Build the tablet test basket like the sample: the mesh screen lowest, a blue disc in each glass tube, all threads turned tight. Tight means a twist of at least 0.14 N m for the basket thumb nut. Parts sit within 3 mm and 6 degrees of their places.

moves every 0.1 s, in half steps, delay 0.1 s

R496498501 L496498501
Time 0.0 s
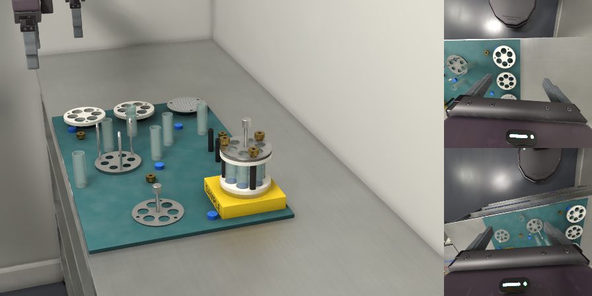C526 R411614572500600500479500598110e350532527 L412630674500600500479500598110e353547718

B502497501
B506490503
L500500500 B512479505
B518469508
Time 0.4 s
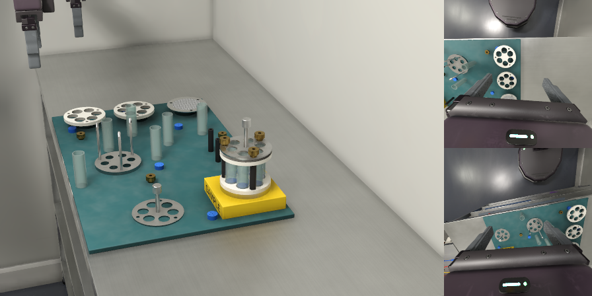C526 R413613571500600500479500598110e352532526 L413630673500600500479500598110e354547717

B523460510
B527453512
B530448513
B532446514
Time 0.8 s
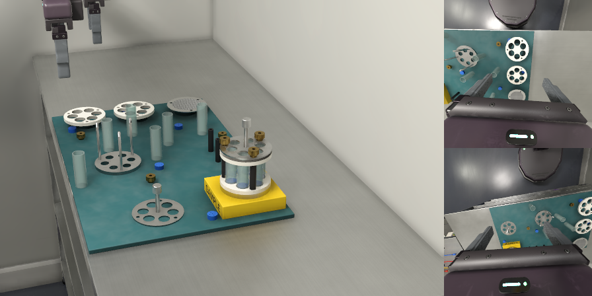C526 R430614558500600500476500597110e368532513 L427631660500600500476500597110e365547704

B533445514
B532447514
B530449513
B527453512
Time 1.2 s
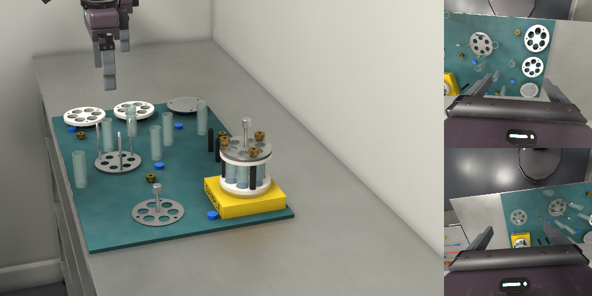C526 R454614542500600500471500596110e397532492 L447631644500600500471500596110e384547683

B523460510
B518469508
L491498505 B513478506
B507488504
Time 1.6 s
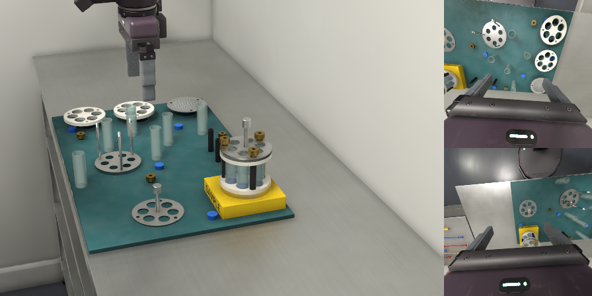C526 R468614533500600500468499595110e411532482 L458631635500600500468500595110e393547674

hold
hold
hold
hold
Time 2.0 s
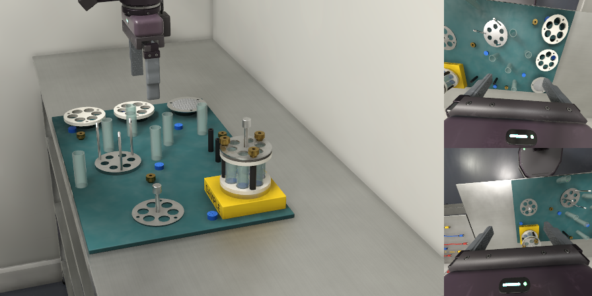C526 R467613534500600500468500595110e412532482 L457630636500600500468500595110e393547673

hold
hold
hold
hold
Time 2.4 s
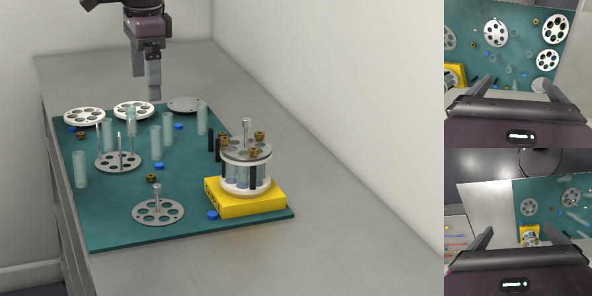C526 R469614533500600500468500595110e412532482 L458631635500600500468500595110e394547672

hold
hold
hold
R499498498
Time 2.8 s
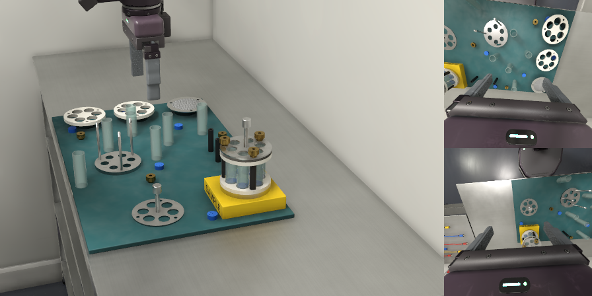C526 R468613533500600500468500595110e412532482 L457630635500600500468500595110e394547673

R502498493502502499500
R501496487502504499500
R500494483503506497500
R501492478505506496500e487502488
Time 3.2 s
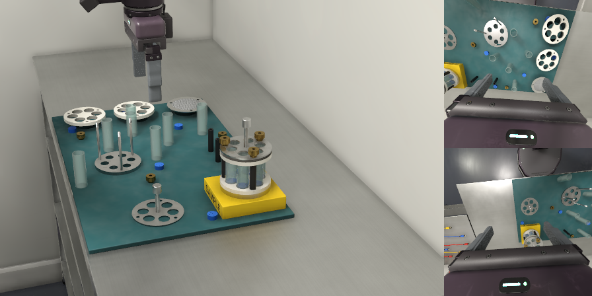C526 R469613531500600501470499595110e412533481 L458631635500600500468500595110e394547672

R503492473506508498500e484502487
R503492469506510498500e483508483
R502494465508510497500e481512477
R503494463509510497500e480514473
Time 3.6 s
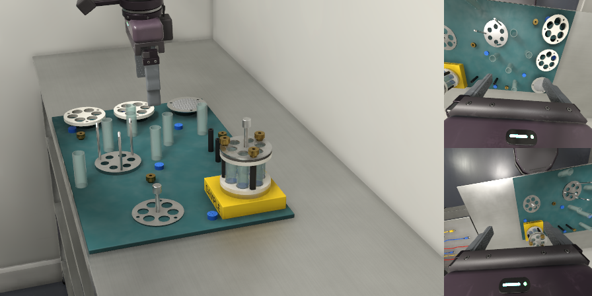C526 R470612525503600506476495597110e407534476 L457631635500600500468500595110e394547673

R501496461511512496500e479518472
R499498462512512498500e476524470
R497502463514510497500e478528470
R497506463515510499500e477532468
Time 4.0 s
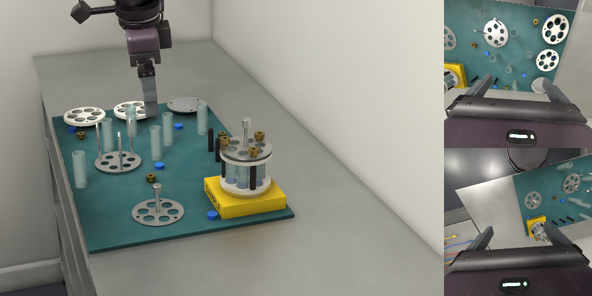C526 R471612516506599515484486598110e401539469 L457631635500600500468500595110e394547673

R496512467516510498500e480536469
R494516472517510500500
R492520479519508499500
R493526488519504499500
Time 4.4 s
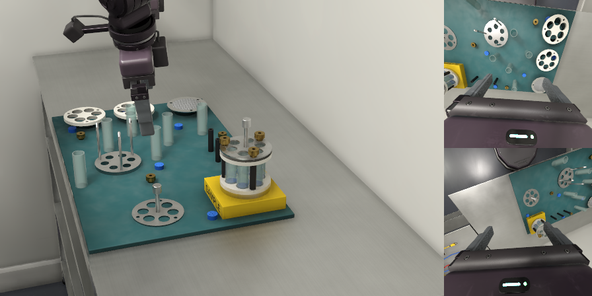C526 R471615509508596528492473596110e396548461 L458630635500600500468500595110e394547673

R494530496520502501500e497554474
R494532507520500501500e504558477
R494534517522496501500e508562480
R495536527522494502500e515564484
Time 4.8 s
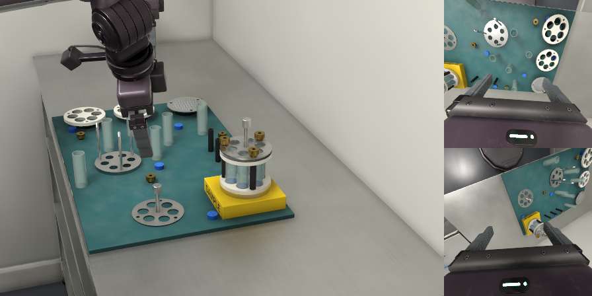C526 R470622509507590543492458590110e393560455 L458630635500600500468500595110e394547673

R494534536520492503500e524564489
R494534547518488502500e530562493
R495532555517484500500e536558499
R496528563515480501500e546554504
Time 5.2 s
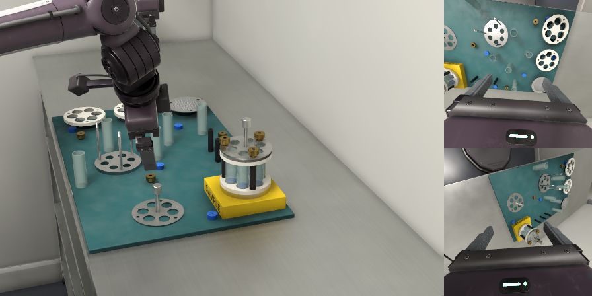C526 R470631519501582558485443581110e398576452 L458630635500600500468500595110e394547673

R493524569513478500500e553548510
R492522571510478498500e554542514
R493514573508476497500e556534518
R490514572505474496500e558526523
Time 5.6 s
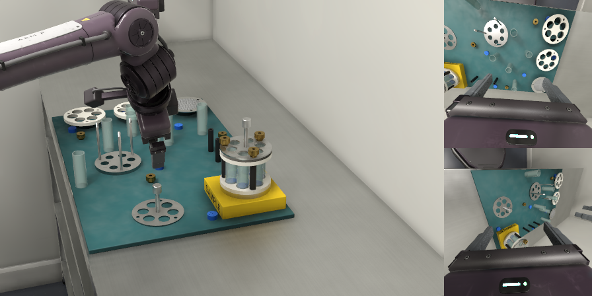C526 R469635532492577563473437573110e406583454 L458630635500600500468500595110e394547673

R489510568502474495500e559512527 Le504500494
R489508562498472494500e559502532
R489504557495470491500e561492533
R491504550492474490500e554482536
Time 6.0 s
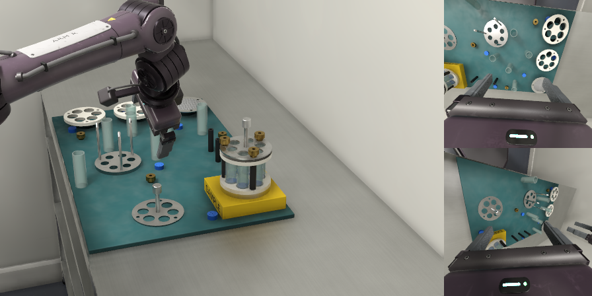C526 R467638548480578560454439564110e421586461 L458631635500600500468500595110e394546672

R494504541490476491500e550474537 Le506504498
R494504530486476490500e548470538
R499502520485478488500e540462539
R500500513483480489500e535454536
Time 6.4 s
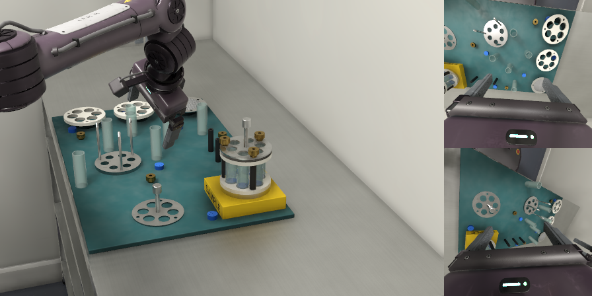C526 R467639555476585548438449560110e430579468 L458630635500600500468500595110e394547673

R503498503483482487500e528454535
R507498495482484485500e521450535
R511496490480486486500e516446532
R513492484480488486500e514452533
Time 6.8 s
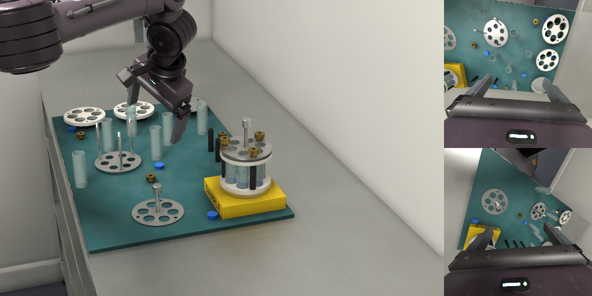C526 R469639554480593532426464557110e434568474 L458630635500600500468500595110e394547673

R518488479480490486500e509452531
R518486474481492488500e504450528
R519484472483494487500e499452526
R517484470483496487500e496456523
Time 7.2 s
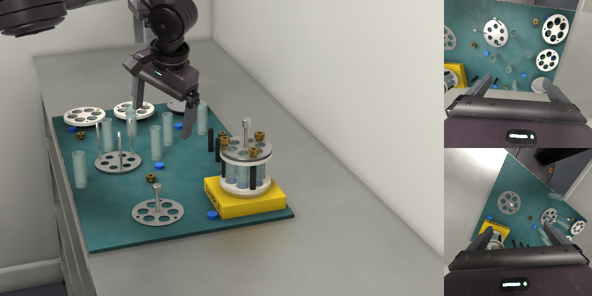C526 R474637548488598518420480557110e434558479 L458631635500600500468500595110e394547673

R517484470483496489500e496460523
R516482473486498490500e497466520
R514482474488498492500e494468519
R513482476488498492500e494472517
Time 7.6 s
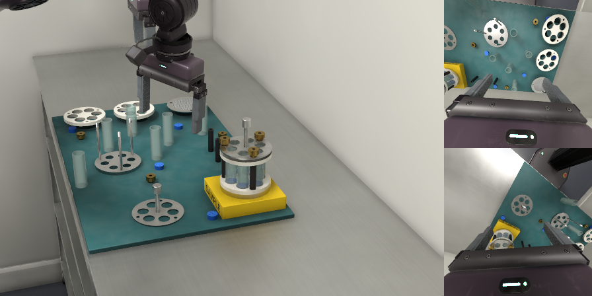C526 R478633543495600508418491557110e432552482 L458630635500600500468500595110e394547673

R509484479489500493500e497478516
R506486483492500495500e499482513
R504490488494500496500e498486511
R502494493e500490511
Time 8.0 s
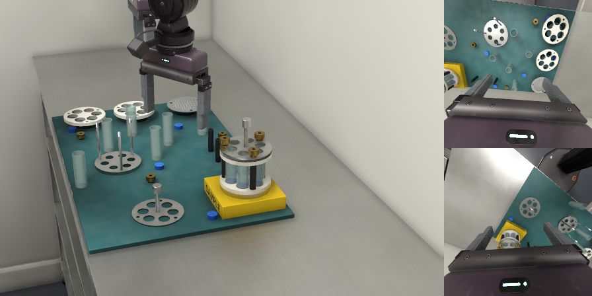C526 R481630538499600501417499556110e430546484 L458631635500600500468500595110e394547673

R499496498
hold
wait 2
R496498500
R494496500
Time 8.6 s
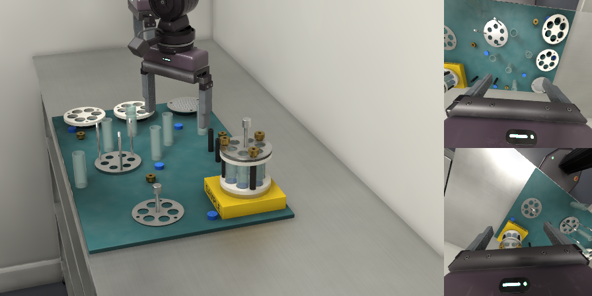C526 R481630537500600500417499556110e430545484 L458630635500600500468500595110e394547673

hold
R494498502
hold
hold
R497498497499496498460 L504500518499506498500e500492494
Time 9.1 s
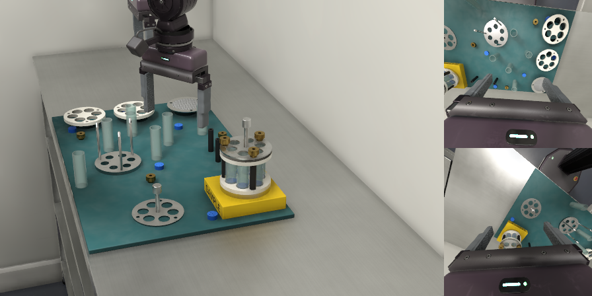C526 R480630537500600500417499556110e430545484 L458630635500600500468500595110e394547673

R495498493499488498460 L513500536501512497500
R495502487500480500460 L523502557502520495500
R496506482500474500500 L532506576500526494500
R497514480500470500460 L536516587500528494500
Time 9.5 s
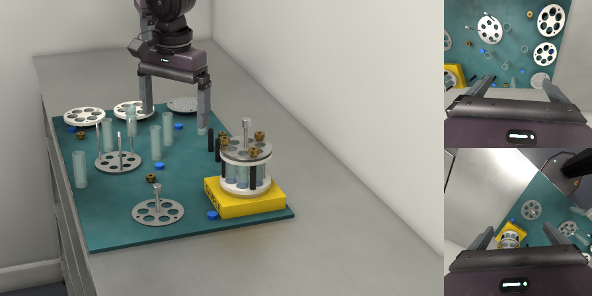C526 R480631535500600500412500547093e428546482 L462631644502600501479500598110e392546674

R496528478498468501460 L537524589502530493500
R494550479497470499464e510530488 L537536584501528491500
R495570481499472498500e518552479 L535546579501526491500e513540517
R496580482500478500500e523560481 L530560570500524494500e519560523
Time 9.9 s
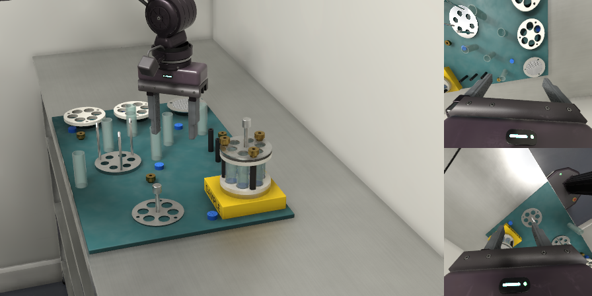C526 R480637531500600499404500528051e429550479 L470636661507600500499500600110e392549677

R496578489500486500500e524558489 L527572561500522494500e522566520
R496566495e519548495 L521584550500518496500e522570513
R497550499500498500500e515536499 L514588538500514496500e522568509
R498534501 L508588527500508496500
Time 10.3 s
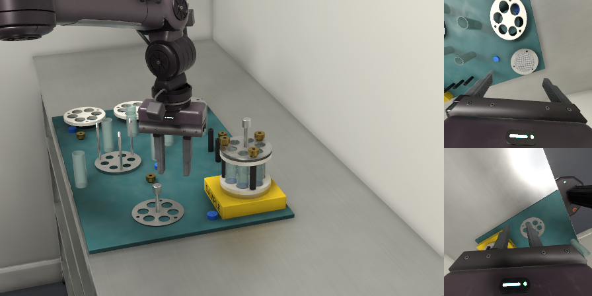C526 R480654528500600499401500516035e433562475 L476652674510599498515500599110e396563681

R496522500 L504584518499506498500
R496510500 L502570510499504498500
L500554504e513544495
L498538501e509536497
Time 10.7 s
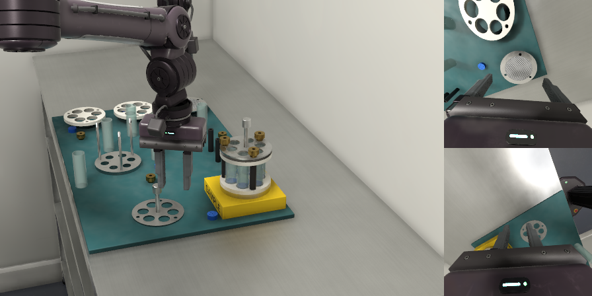C526 R480660528500600499401500516035e434565475 L478671679512599497521500598110e399574682

L496526501
L496514501
hold
L497498499
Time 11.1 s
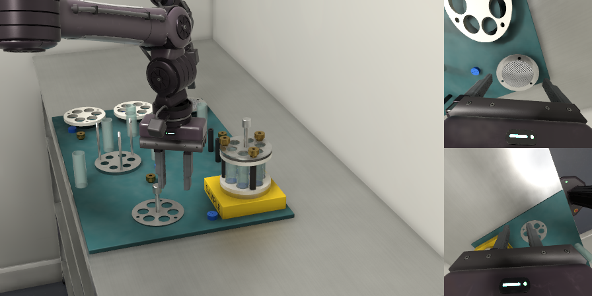C526 R480660528500600500401500516035e434565475 L478677679512599497521500598110e400579682

hold
hold
hold
L496498500
L494496500
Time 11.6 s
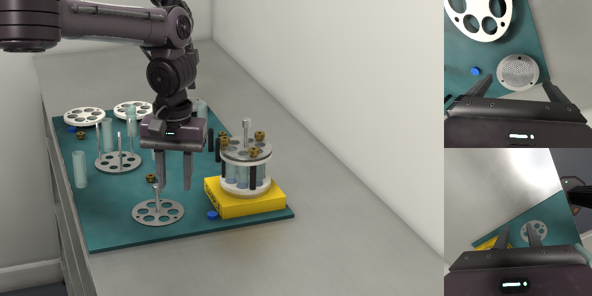C526 R480660528500600500401500516035e434565475 L478677679512599497521500598110e400579682

hold
hold
hold
L500512500
L500524500
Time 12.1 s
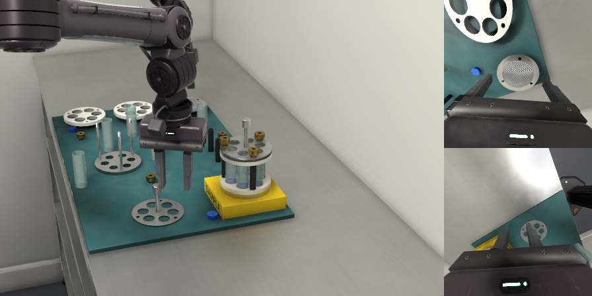C526 R480660528500600500401500516035e434565475 L478677679512599497520500598110e400579682

L499526498
L499520498
L497514499
L496508500
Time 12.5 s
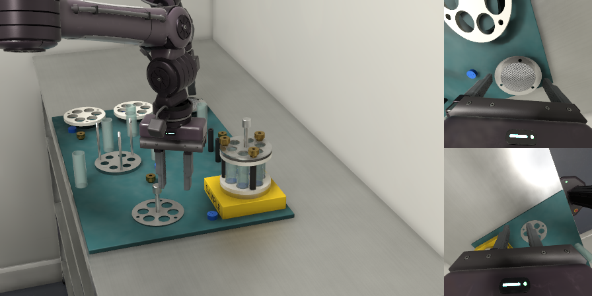C526 R480660528500600500401500516035e434565475 L479682679512599497521500598110e401582681

hold
hold
L496498501500500500485
hold
hold
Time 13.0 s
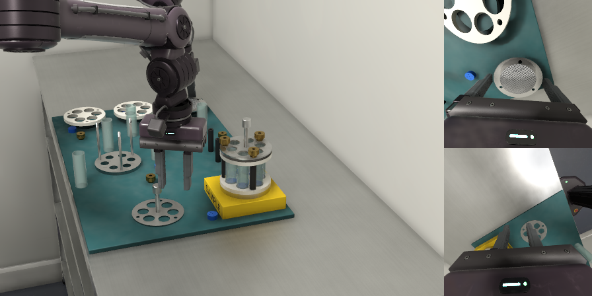C526 R480660528500600500401500516035e434565475 L479683679512599497521500598110e401583681

hold
hold
hold
L496496500500500500491
L496480500
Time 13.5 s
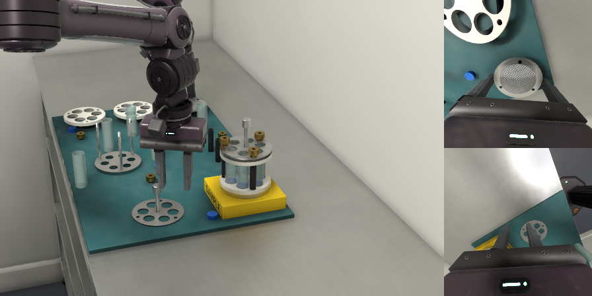C526 R480660528500600500401500516035e434565475 L479683679512599497521500598103e401583681

L494458496
L488434479
L477422460
L466426438e484456508
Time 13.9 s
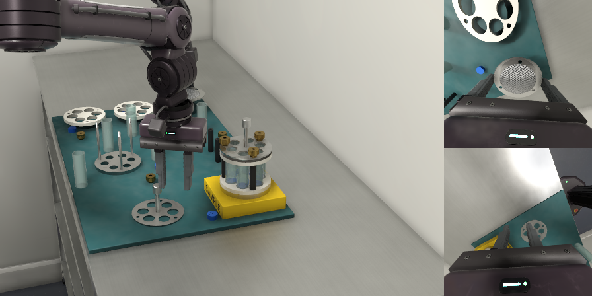C526 R480660528500600500401500516035e434565475 L477671674512599497520500598103e397576684

L458442420e487464505
L454458410e489476504
L453470407e496486500
L452480405e502490495
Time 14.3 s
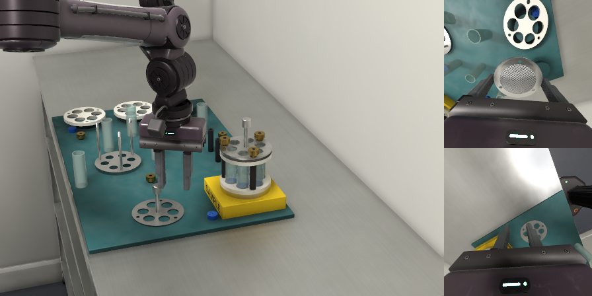C526 R480660528500600500401500516035e434565475 L467661655512599498520500598103e393569686

L449486404e509494490
L449490404e514496486
L449492402e523498476
L451496401e528496471
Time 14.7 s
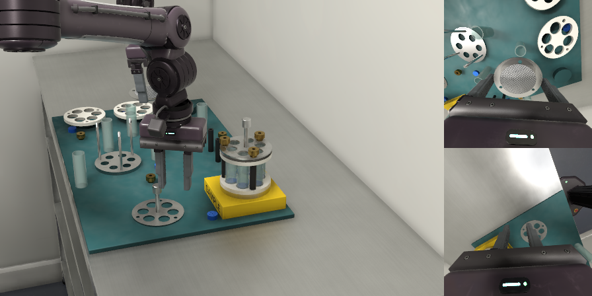C526 R480660528500600500401500516035e434565475 L458659636512599498520500598103e395568684

L451498403500502500500
L452498405
L452498409
L459500423
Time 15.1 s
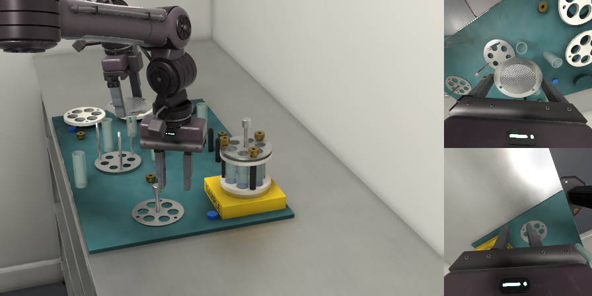C526 R480660528500600500401500516035e434565475 L448658615512599498521499598103e401567677

L467502440
L478506463
L489510483
hold
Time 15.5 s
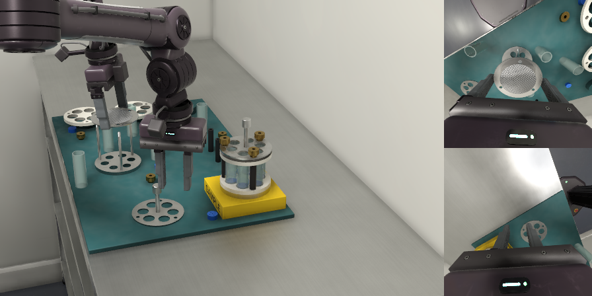C526 R480660528500600500401500516035e434565476 L442660603512599498521500598103e407569669

L496502501
hold
hold
L499502498
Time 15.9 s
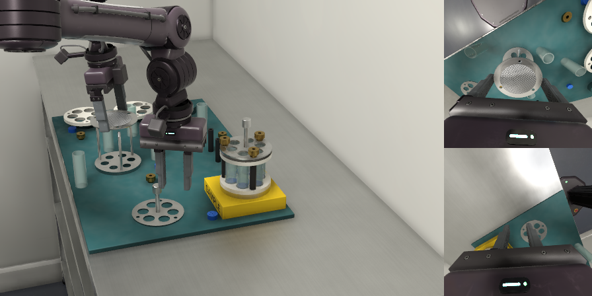C526 R480660528500600500401500516035e434565476 L442661603512599498521500598103e407569669

L499506498
L500508500
L499508503
L497508503
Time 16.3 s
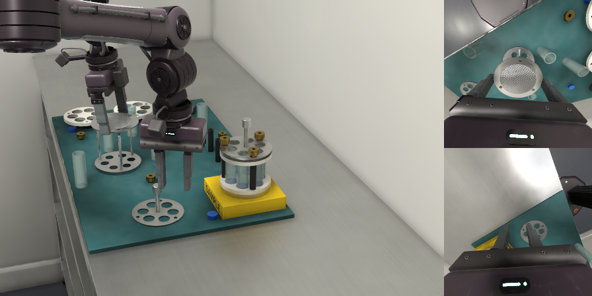C526 R480660528500600500401500516035e434565475 L443662602512599498521500598103e408570669

L496506501
L496504501
hold
hold
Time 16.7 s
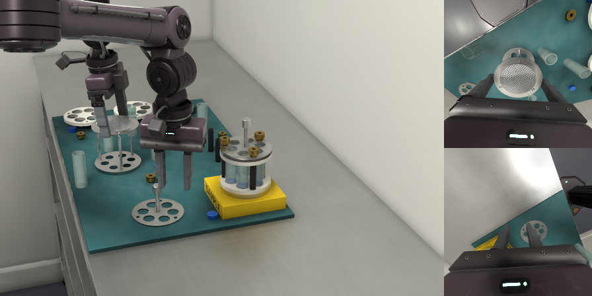C526 R480660528500600500401500516035e434565475 L443664602512599498521500598103e408571669

hold
hold
hold
L497498503
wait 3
L496522501e504508499
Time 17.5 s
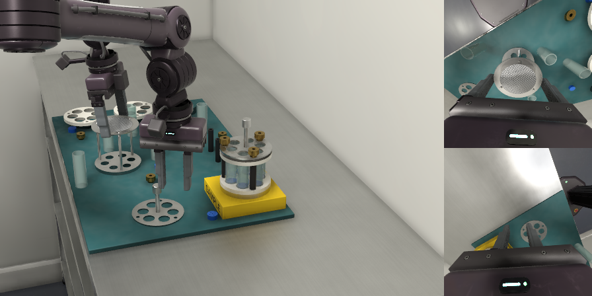C526 R480660528500600500401500516035e434565475 L443664603512599498521500598103e408571669

L496544501e508518493
L496552501
L498552501
L498552501
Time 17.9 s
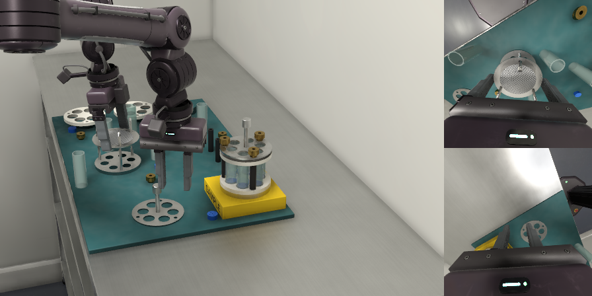C526 R480660528500600500401500516035e434565475 L443673603512599498521500598103e409574668

L496550501
L496538501
L498524501
L498514501
